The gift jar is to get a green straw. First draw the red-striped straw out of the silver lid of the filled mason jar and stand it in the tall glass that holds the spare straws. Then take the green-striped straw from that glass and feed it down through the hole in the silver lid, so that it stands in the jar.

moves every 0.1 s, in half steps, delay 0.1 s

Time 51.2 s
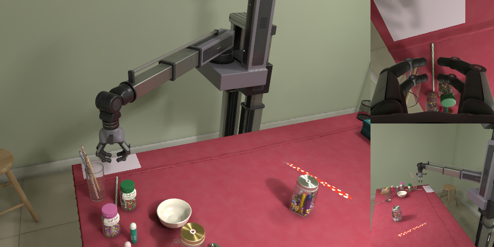C530 R437698515500600500599500515018t518483631i518517631m482517631r482483631e450637537

R500558500e500546500
R500558500e500544500
R500560500e500544500
R500560500e500544500
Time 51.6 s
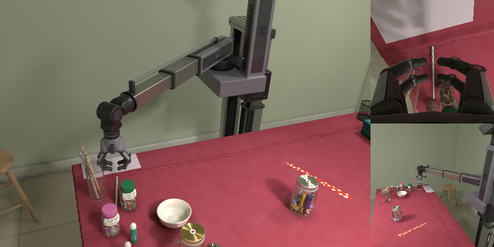C530 R437708515500600500599500515018t518483631i518517631m482517631r482483631e450647537

R500558500e500546500
R500558500e500544500
R500556500e500544500
R500550500e500544500
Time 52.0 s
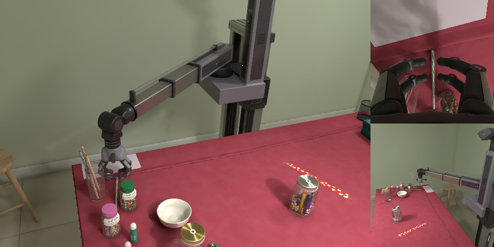C530 R437718515500600500599500515018t518483631i518517631m482517631r482483631e450657537

R500538500e500538500
R500520500e500520500
hold
hold
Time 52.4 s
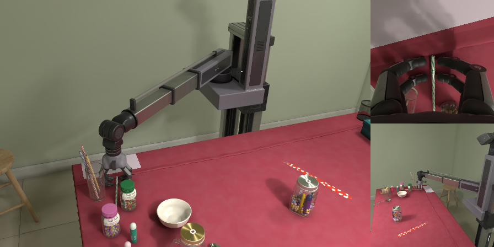C530 R437726515500600499599500515018t518483631i518517631m482517631r482483631e450665537

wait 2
Rt500505500i500495500m500495500r500505500
hold
Rt500505500i500495500m500495500r500505500
Rt500504500i500495500m500495500r500505500
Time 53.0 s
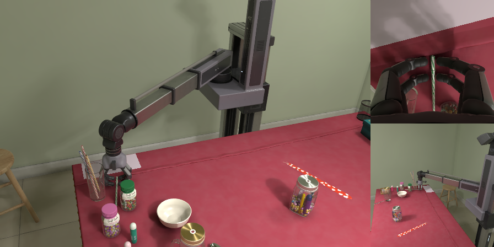C530 R437726515500600499599500515012t518486631i518514631m482514631r482486631e450664537

Rt500503500i500495500m500495500r500505500
Rt500503500i500495500m500495500r500505500
Rt500501500i500498500m500499500r500501500
Rt500501498i500497498m500497498r500503498
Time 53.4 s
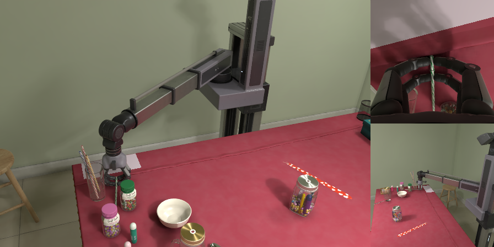C530 R437726515500600499599500515003t518490631i518509631m482509631r482490631e450664537

Rt500503497i500494496m500494496r500506496
hold
Ri500495497
hold
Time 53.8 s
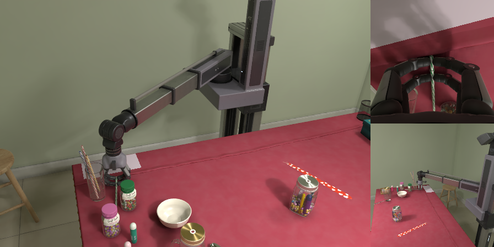C530 R437726515500600499599500515002t518490630i518508630m482508630r482491630e450664537

hold
R500498500
R500494500
R500490500
